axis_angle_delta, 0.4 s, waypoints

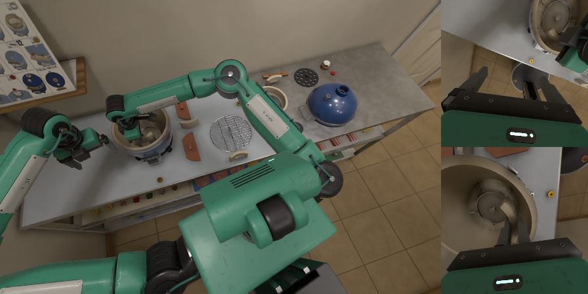R 563 193 182, 1 0 -100, -98 21 -1, 14. L 478 326 317, 0 0 -100, 0 -100 0, 110. Base. Camera 63 87 940, 37 -19 -91, -48 -87 -1

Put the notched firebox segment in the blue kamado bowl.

right position: -0.7 0.1 -5.5; rotation: 0.56 0.23 -0.79 1.0; gripper: 0.0
left position: 0.0 0.0 0.0; rotation: 0.68 -0.73 0.03 0.1
base: 0.0 0.0 0.0
